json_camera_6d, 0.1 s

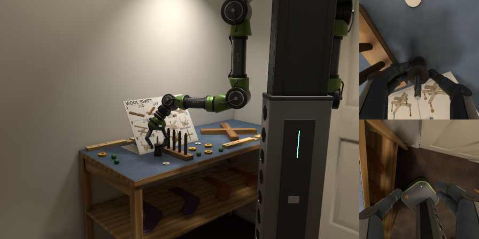R 752 53 1926, 0 98 21, 85 11 -52, 70, tips 0 -44 146, 12 43 147, -12 43 147. L -115 135 1711, 0 98 21, -98 4 -18, 35, tips 0 27 145, 12 -26 147, -12 -26 147. Base. Camera 1351, 0 -98 -21
{"right": {"position": [0.752, 0.053, 1.926], "rotation": [0.528, -0.175, 0.831, 0.849, 0.108, -0.517], "gripper": 0.070, "thumb": [0.000, -0.044, 0.146], "index": [0.012, 0.043, 0.147], "middle": [-0.012, 0.043, 0.147]}, "left": {"position": [-0.115, 0.135, 1.711], "rotation": [0.186, 0.208, -0.960, -0.983, 0.040, -0.181], "gripper": 0.035, "thumb": [0.000, 0.027, 0.145], "index": [0.012, -0.026, 0.147], "middle": [-0.012, -0.026, 0.147]}, "base": [0.000, 0.000, 0.000]}

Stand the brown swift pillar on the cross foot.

{"right": {"position": [0.752, 0.053, 1.925], "rotation": [0.528, -0.175, 0.831, 0.849, 0.107, -0.518], "gripper": 0.070, "thumb": [0.000, -0.044, 0.146], "index": [0.012, 0.043, 0.147], "middle": [-0.012, 0.043, 0.147]}, "left": {"position": [-0.114, 0.140, 1.712], "rotation": [0.185, 0.209, -0.960, -0.983, 0.038, -0.181], "gripper": 0.027, "thumb": [0.000, 0.022, 0.145], "index": [0.012, -0.021, 0.147], "middle": [-0.012, -0.021, 0.147]}, "base": [0.000, 0.000, 0.000]}
